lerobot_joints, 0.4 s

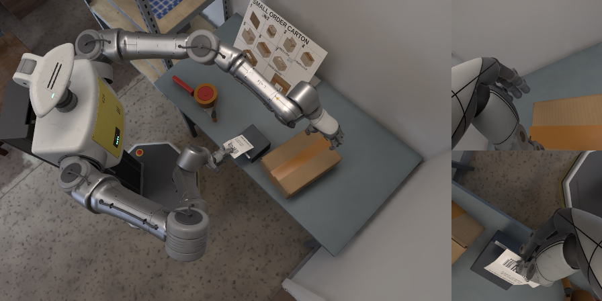R joints 102 51 -131 140 21 -44 -76, 522 -68 178, 71 56 -42, -33 -26 -91, 0, tips 18 45 134, 25 57 135, 6 58 135, -11 53 131. L joints 99 15 -100 45 105 -40 20, 855 -72 258, 0 -2 -100, -85 53 -2, 81, tips 11 -2 134, 25 -99 136, 7 -100 135, -11 -100 131. Torso joints 743. Base. Camera 574 -466 1374, -5 32 -95, 100 -4 -7
{"right_j1.pos": 101.9, "right_j2.pos": 51.2, "right_j3.pos": -130.7, "right_j4.pos": 139.7, "right_j5.pos": 21.2, "right_j6.pos": -44.3, "right_j7.pos": -76.4, "right_grip.pos": 0, "right_thumb_x.pos": 17.7, "right_thumb_y.pos": 45.4, "right_thumb_z.pos": 133.6, "right_index_x.pos": 24.7, "right_index_y.pos": 56.8, "right_index_z.pos": 134.9, "right_middle_x.pos": 5.9, "right_middle_y.pos": 58.2, "right_middle_z.pos": 134.5, "right_ring_x.pos": -11.1, "right_ring_y.pos": 53.0, "right_ring_z.pos": 131.2, "left_j1.pos": 99.1, "left_j2.pos": 15.0, "left_j3.pos": -100.3, "left_j4.pos": 45.4, "left_j5.pos": 104.6, "left_j6.pos": -39.5, "left_j7.pos": 19.6, "left_grip.pos": 78, "left_thumb_x.pos": 10.7, "left_thumb_y.pos": -2.5, "left_thumb_z.pos": 133.9, "left_index_x.pos": 24.8, "left_index_y.pos": -99.2, "left_index_z.pos": 135.6, "left_middle_x.pos": 6.7, "left_middle_y.pos": -99.9, "left_middle_z.pos": 135.0, "left_ring_x.pos": -11.3, "left_ring_y.pos": -99.8, "left_ring_z.pos": 131.5, "t1.pos": 743.1, "forward.pos": 0.0, "left.pos": 0.0, "turn_left.pos": 0.0}

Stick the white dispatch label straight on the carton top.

{"right_j1.pos": 103.7, "right_j2.pos": 51.7, "right_j3.pos": -131.0, "right_j4.pos": 138.0, "right_j5.pos": 23.4, "right_j6.pos": -41.3, "right_j7.pos": -78.1, "right_grip.pos": 0, "right_thumb_x.pos": 16.7, "right_thumb_y.pos": 58.4, "right_thumb_z.pos": 128.6, "right_index_x.pos": 23.2, "right_index_y.pos": 48.6, "right_index_z.pos": 131.8, "right_middle_x.pos": 5.9, "right_middle_y.pos": 53.2, "right_middle_z.pos": 132.5, "right_ring_x.pos": -11.1, "right_ring_y.pos": 52.9, "right_ring_z.pos": 131.2, "left_j1.pos": 99.3, "left_j2.pos": 17.7, "left_j3.pos": -102.1, "left_j4.pos": 50.7, "left_j5.pos": 102.9, "left_j6.pos": -36.1, "left_j7.pos": 22.4, "left_grip.pos": 70, "left_thumb_x.pos": 11.7, "left_thumb_y.pos": -6.5, "left_thumb_z.pos": 133.9, "left_index_x.pos": 24.8, "left_index_y.pos": -95.3, "left_index_z.pos": 135.6, "left_middle_x.pos": 6.7, "left_middle_y.pos": -94.7, "left_middle_z.pos": 135.0, "left_ring_x.pos": -11.3, "left_ring_y.pos": -94.8, "left_ring_z.pos": 131.5, "t1.pos": 743.2, "forward.pos": -0.1, "left.pos": 0.2, "turn_left.pos": 0.0}
